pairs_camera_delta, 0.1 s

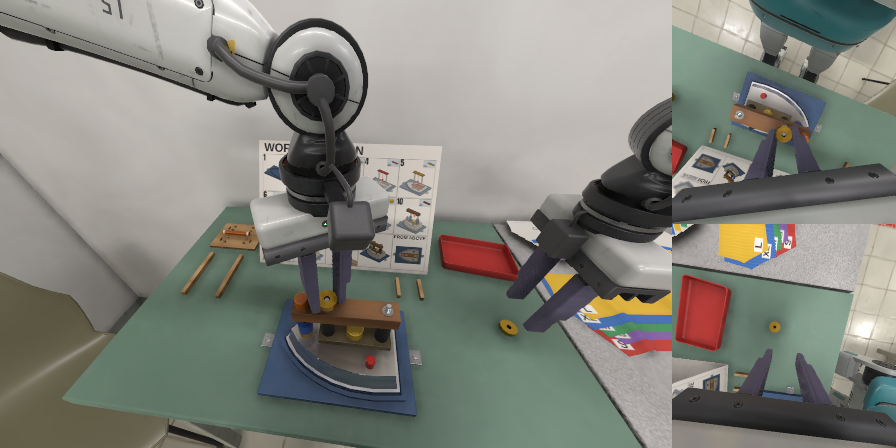R 294 128 344, 0 78 63, -11 63 -77, 43. L -13 103 316, 0 78 63, -92 25 -31, 27. Base. Camera 444, 0 -78 -63

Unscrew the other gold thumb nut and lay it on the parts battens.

R: position x=+0 y=+0 z=+0 | L: position x=+0 y=-1 z=-1 rotation rx=+0.0 ry=-22.1 rz=-17.3 grip=-27 | base forward=+0 left=+0 turn_left=+0.0
